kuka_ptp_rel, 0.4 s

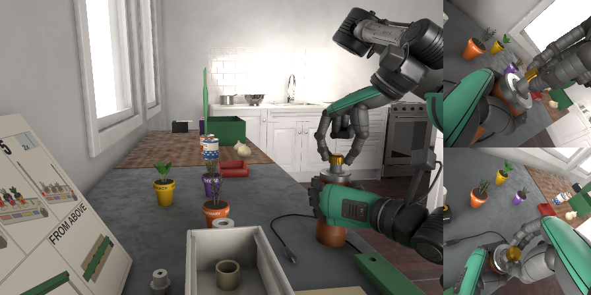R joints 142 30 -108 124 90 -103 135, 432 -99 174, 6 -4 -100, 65 -75 7, 24, tips 15 28 124, 24 67 126, 6 68 126, -10 40 66, -22 38 59. L joints 23 19 -42 119 52 -27 62, 427 -144 107, -17 -99 -3, -99 17 0, 9, tips 16 -34 122, 21 -61 124, 4 -53 123, -12 -59 122, -27 -66 108. Torso joints 165. Base. Camera 679 413 299, -5 -98 -20, -100 6 -1

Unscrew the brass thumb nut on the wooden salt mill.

R: PTP_REL {A1 0.47, A2 0.75, A3 -0.03, A4 0.67, A5 -0.37, A6 0.90, A7 -1.38}
R: GRIP(5.5)
R: SET_thumb({thumb_x 0.6, thumb_y 11.7, thumb_z -2.6})
R: SET_index({index_x -0.6, index_y -4.5, index_z -1.6})
R: SET_middle({middle_x 0.1, middle_y -6.0, middle_z -1.8})
R: SET_ring({ring_x 0.0, ring_y 0.0, ring_z -4.9})
R: SET_little({little_x 0.5, little_y 1.0, little_z -2.3})
L: PTP_REL {A1 -0.03, A2 0.10, A3 0.11, A4 0.22, A5 0.04, A6 -0.05, A7 0.05}
L: GRIP(0.0)
